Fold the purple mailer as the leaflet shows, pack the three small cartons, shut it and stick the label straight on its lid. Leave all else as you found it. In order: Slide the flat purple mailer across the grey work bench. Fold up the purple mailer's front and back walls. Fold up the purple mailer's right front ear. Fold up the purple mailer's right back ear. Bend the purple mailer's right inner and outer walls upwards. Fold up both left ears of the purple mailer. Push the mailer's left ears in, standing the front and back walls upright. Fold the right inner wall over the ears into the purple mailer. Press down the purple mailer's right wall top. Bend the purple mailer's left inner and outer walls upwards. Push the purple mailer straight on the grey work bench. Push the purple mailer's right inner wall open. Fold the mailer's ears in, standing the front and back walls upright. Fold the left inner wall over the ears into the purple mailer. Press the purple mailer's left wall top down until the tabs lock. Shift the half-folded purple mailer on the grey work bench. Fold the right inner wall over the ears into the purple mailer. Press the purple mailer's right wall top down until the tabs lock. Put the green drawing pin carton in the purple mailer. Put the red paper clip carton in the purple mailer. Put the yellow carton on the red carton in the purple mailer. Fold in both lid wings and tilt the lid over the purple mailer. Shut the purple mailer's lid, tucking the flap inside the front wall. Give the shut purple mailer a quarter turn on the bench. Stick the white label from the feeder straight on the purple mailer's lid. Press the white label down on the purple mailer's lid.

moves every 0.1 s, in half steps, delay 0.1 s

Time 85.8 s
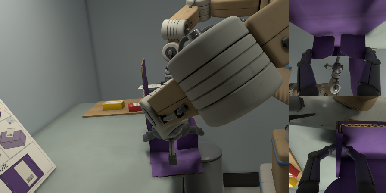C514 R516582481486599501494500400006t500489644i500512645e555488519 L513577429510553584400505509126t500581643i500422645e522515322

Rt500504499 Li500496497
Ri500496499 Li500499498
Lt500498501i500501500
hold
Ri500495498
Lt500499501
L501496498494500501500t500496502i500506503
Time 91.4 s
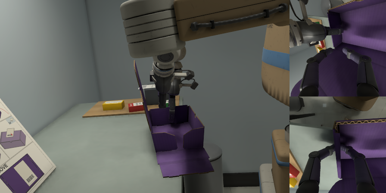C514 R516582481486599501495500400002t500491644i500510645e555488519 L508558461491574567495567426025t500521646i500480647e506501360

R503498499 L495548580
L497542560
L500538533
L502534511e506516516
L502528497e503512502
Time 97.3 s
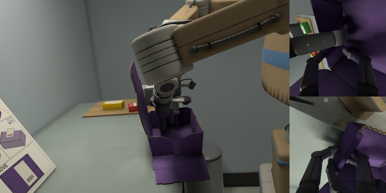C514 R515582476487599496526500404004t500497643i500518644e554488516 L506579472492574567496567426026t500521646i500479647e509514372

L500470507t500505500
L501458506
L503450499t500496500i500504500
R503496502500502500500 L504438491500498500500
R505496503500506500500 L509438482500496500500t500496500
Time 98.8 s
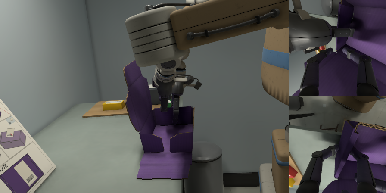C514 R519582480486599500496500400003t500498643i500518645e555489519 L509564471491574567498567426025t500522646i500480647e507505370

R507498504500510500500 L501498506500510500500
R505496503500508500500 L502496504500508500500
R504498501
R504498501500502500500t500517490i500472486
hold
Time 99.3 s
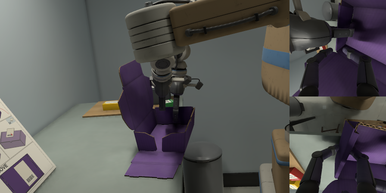C514 R520582481486599502487500401003t500498643i500518645e555489520 L509563473497574567491567426026t500522646i500479647e507504371

R503496499
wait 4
L501498498
hold
hold
hold
Rt500512494i500479491
Rt500508496i500484494
Rt500506498i500487496
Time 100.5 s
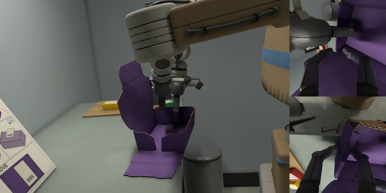C514 R520582481486599502487500401004t500497644i500518645e555489520 L509563473497574567491567426026t500522646i500479647e507504371

Rt500505498i500490497
Rt500504499i500492498
Rt500503499i500494498
Ri500495498 L503498499500502500500
Rt500505498i500494498 L501506506499514502500
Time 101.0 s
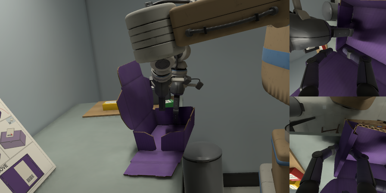C514 R520582481486599502487500401006t500496645i500519645e555489520 L509563473497574567491567426026t500522646i500479647e507504371

L501518510501524503500
L501526513502526501500
Rt500504498 L503530509500518500500
L502528504500510500500
L501524498
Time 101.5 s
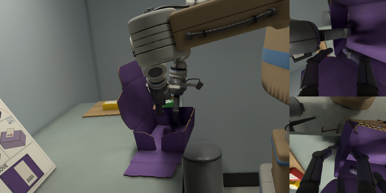C514 R520582481486599502487500401006t500497645i500519645e555489520 L509570475508574567478567429026t500522646i500479647e508506374

Rt500503499i500494499 L502520494
L502516494
L502514494
Rt500506498 Li500505499
Li500508499
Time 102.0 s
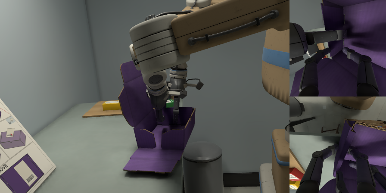C514 R520582481486599502487500401006t500496646i500518646e555489520 L509573474509573568477568430033t500522646i500472647e508509373

Li500510499
L501506498i500511499
L499510494i500513498
L498514492i500514498
L498520489i500515498
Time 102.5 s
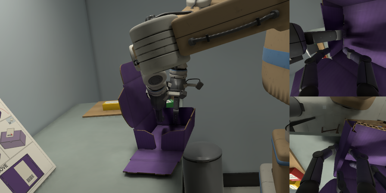C514 R520582481486599502487500401006t500496646i500519646e555489520 L509573474509572568477568431033t500522646i500472647e508510373

L498524489i500516497
L498524492i500519496
Li500523495
L501518496i500526495
Li500528494
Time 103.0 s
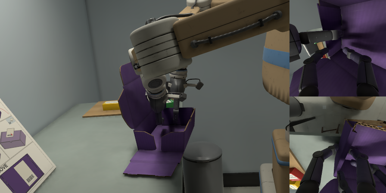C514 R520582481486599502487500401006t500496646i500519646e555490520 L508574473509571570477570432038t500522646i500467648e508511371

Li500530493
Li500532492
Li500534491
Li500535490
Li500536489
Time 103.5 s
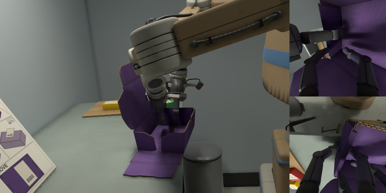C514 R520582481486599502487500401006t500497646i500519646e555490520 L509574473509571570477570432036t500522646i500469648e508511370

Li500537488
Li500538487
L498526492i500539486
L498530489i500540485
L496536488i500541484
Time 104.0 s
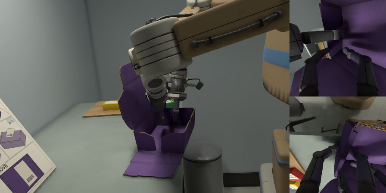C514 R520582481486599502487500401006t500497646i500519646e555490520 L509573473510571570477570433035t500522646i500471648e508511371

L494538487i500543483
Li500544482
L496536488
Li500545481
Li500546480
Rt500504498i500495498
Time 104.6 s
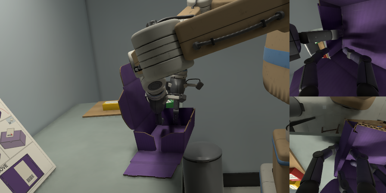C514 R520582481486599502487500401006t500497646i500519646e555490520 L508574473510569571477571434037t500522646i500469648e509512370

Rt500501500i500499500 L499534490i500547479
Rt500499500i500501500
Rt500496500i500503500 L501534491
R501498498500502500500t500493500i500505500 L502534489
R501498498501508498500t500478499i500513499
R501496496499512497500t500482500i500509500 L502534489
R500496493499516497500i500503500e497496486
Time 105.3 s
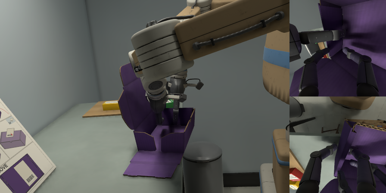C514 R520582480487599502484500401020t500488646i500525647e555490519 L509574473510569571477571434036t500522646i500470648e509512370

R500496493499516497500t500497500i500495500
R502496494499516497500i500494500
R501496496499514497500
hold
hold
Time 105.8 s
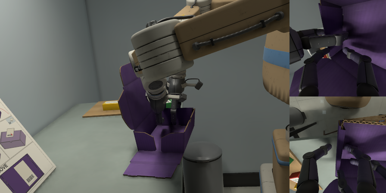C514 R520581479490599503471500404033t500475646i500525646e554489516 L509574473510569571478571434035t500522646i500470647e509512370

R501498498
hold
hold
hold
R504458498501502506500t500502499i500497499e504462501
R509422497504502512500t500507498i500490497e511426505
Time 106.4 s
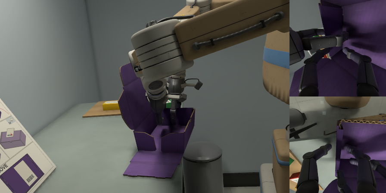C514 R520581479490599503470500405032t500475646i500524646e554489516 L509574473509569571478571434035t500522646i500470647e509512370

R516412508505500515500t500505499i500493499e520414510
R518432519504500512500t500514495i500481493e522432517
R514468523t500503500i500496500e517464518
R509502515t500496502i500506502
R505520508
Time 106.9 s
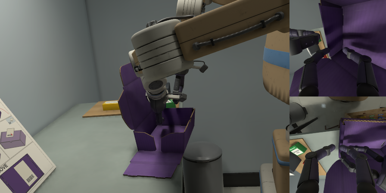C514 R523565481480598506470500405006t500487643i500510642e558473519 L509574473509570571478571433035t500522646i500471647e509512370

R501520503
R500514500
Ri500504502
Ri500506503
Ri500507504
Ri500508504
Ri500509505
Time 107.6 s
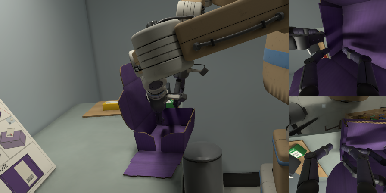C514 R523568482480598505469499405021t500479646i500516644e558475520 L509574473509570571478571433035t500522646i500471647e509512370

Ri500510505
Ri500511505
Ri500512505
R502512501i500513505
R502514501i500514505
R502516501i500515506
Ri500516506
Ri500517506
Ri500518506
Ri500519506
Ri500520506
Ri500521507
Ri500522507
Ri500523507
Ri500524506
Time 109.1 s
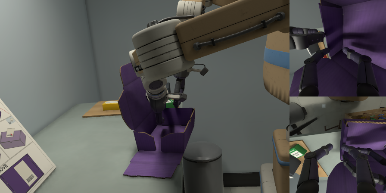C514 R523568482480598505469499405022t500479646i500517645e558475521 L509574473509570571478571433035t500522646i500471647e509512370

Ri500525506
hold
Ri500526506
Ri500527506
Ri500528506
hold
Ri500529506
hold
Ri500529506
Ri500530505
hold
Ri500531505
hold
Ri500531505
hold
hold
Ri500532505
hold
hold
hold
hold
Ri500533504
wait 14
Ri500532505
hold
hold
hold
hold
Ri500531505
hold
hold
hold
hold
R500516493
R502508494
R503500492
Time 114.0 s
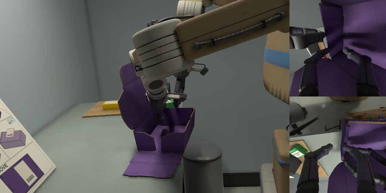C514 R523568483480598505469499405025t500479646i500520646e558475521 L509574473509570571478571433034t500522646i500471647e509512370

R502496489
R500498486
R500506486i500527502
R500514486i500525502
R500514493i500487498
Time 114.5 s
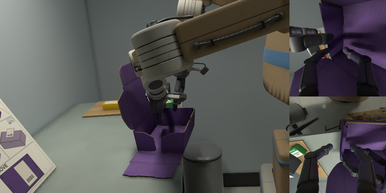C514 R523568481480598506470500405050t500479646i500546651e558475520 L509574473510569571478571434034t500522646i500471647e509512370

R499512497i500476497
R501508498i500476497
Ri500486497
hold
Ri500496499
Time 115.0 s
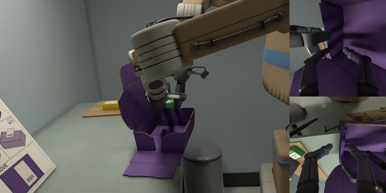C514 R523570480480598506469500405029t500479646i500524647e557477518 L509574473509570571478571433034t500522646i500471647e509512370

Ri500496499
Ri500495499
hold
Ri500494498
hold
Ri500494498
Ri500493498
hold
Ri500493498
Ri500492498
hold
hold
Ri500492497
hold
Ri500491497
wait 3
Ri500491497
hold
Ri500490497
hold
hold
R507474507498492506500t500497500i500492497
R510454514495482511500t500485500i500506499
R511456527491466518500t500474500i500523500
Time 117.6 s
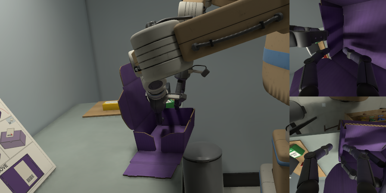C514 R524566481476597503475497403027t500475646i500518645e559474522 L508574473509570571478571433034t500522646i500471647e508512370

R510474533486452525500t500467500i500539502
R507490533486444529500i500533501e569518614
R505502525485444531500e575538609
R503510514483446530500
R501516510483444530500
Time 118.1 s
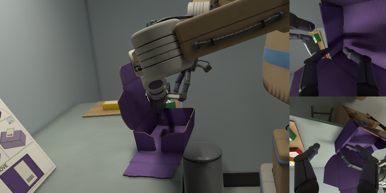C514 R525563487459589479518486403098t500442646i500556647e572477544 L508574473509570571478571433034t500522646i500471647e509512370

R497518508483444530500
R496520507485446531500
R494522506485444531500
R493524503484444532500
R493524503482444531500e521540509
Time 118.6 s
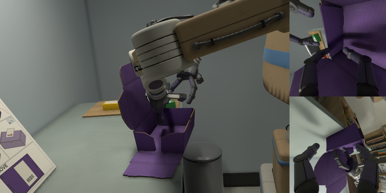C514 R524568488457573447566485426100t500442646i500558647e590493560 L508574473509570571478571433034t500522646i500471647e509512370

R493524503483446530500e499534497
R493520500485452526500e485530490
R496518499489460521500e482524488
R496510499492472516500
R498506499495480511500
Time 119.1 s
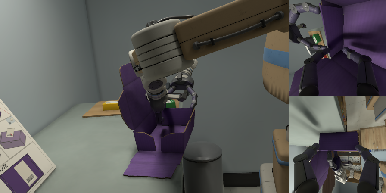C514 R522574489470556423592497461100t500442646i500558647e590502559 L508574473509570571478571433034t500522646i500472647e509512370

R499504497497488508500
R499502497498494503500
hold
hold
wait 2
Li500543481
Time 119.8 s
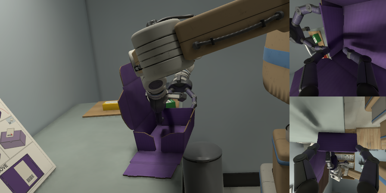C514 R522574488473553419595500469100t500442646i500558647e588504558 L508574473509570571478571433034t500522646i500472647e509512370

R499498497
hold
hold
Li500543482
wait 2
Rt500498500i500502500
Rt500487498i500513498
Rt500474492i500529492
Rt500464484i500538485
Rt500468482i500533483
Rt500481487
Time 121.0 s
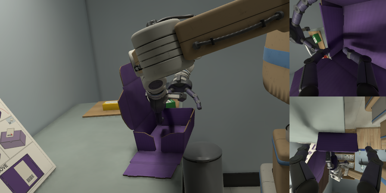C514 R522574488473553419595500469126t500411637i500589638e588504558 L508574473509570571478571433034t500522646i500472647e509512370

Rt500493493
hold
hold
hold
R495506482t500505505i500494504
R490514465
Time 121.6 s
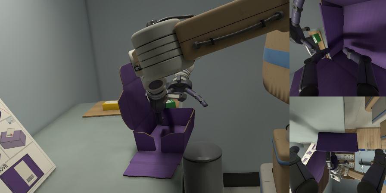C514 R522574488473553419595500469126t500399627i500602629e588504558 L508574473509570571478571433034t500522646i500472647e509512370

R487516458503498499500t500505505 Li500543483
R489514462t500503502i500496503
R490508465t500508505i500487508
R491502466t500504503i500496503
R494498480t500510506i500487507
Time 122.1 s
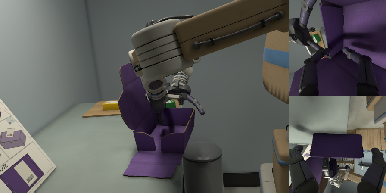C514 R519578479475554419595500470126t500406633i500593635e582507553 L508574473509570571478571433034t500522646i500471647e509512370

Rt500502503i500499501
R502496501t500501501i500492504
R502494501t500504502i500486506
R501494503t500502501i500496502
R501496503t500508505i500489505 Li500543482
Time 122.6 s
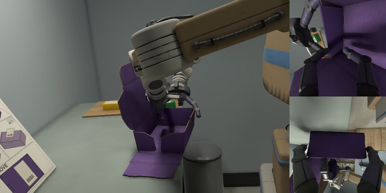C514 R518578477474554420595500469126t500412637i500582641e581507553 L508574473509570571478571433034t500522646i500471647e509512370

R501496503t500514507i500478507
R502496501t500517507i500473508
R502494501t500520506i500466507
R501496503t500513504i500476505
R501496503t500519507i500471507
